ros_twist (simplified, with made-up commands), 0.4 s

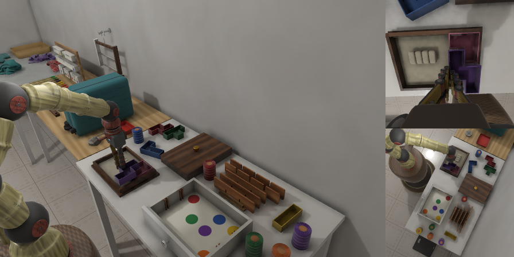R 463 135 76, 1 1 -100, -11 -99 -1, 2. Base. Camera -39 -839 880, 60 60 -52, 68 -73 -6

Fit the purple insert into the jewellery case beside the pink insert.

twist: {linear: {x: 0.000, y: -0.008, z: -0.048}, angular: {x: 0.00, y: 0.00, z: 0.00}}
gripper: {position: 0.000}
cmd_vel: {linear: {x: 0.000, y: 0.000}, angular: {z: 0.000}}
